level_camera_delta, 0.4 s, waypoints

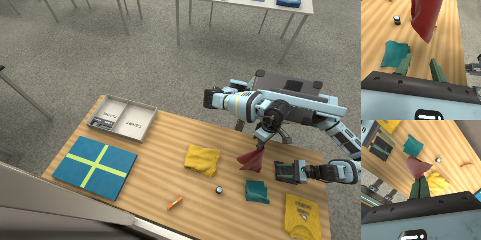R 345 742 334, 1 98 -22, -80 -13 -59, 2. L 526 981 292, -76 61 23, 28 0 96, 49. Base. Camera 1136, -2 84 54, 100 2 0

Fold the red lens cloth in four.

R499500493499533490498 L500498503500497501500 B500500500
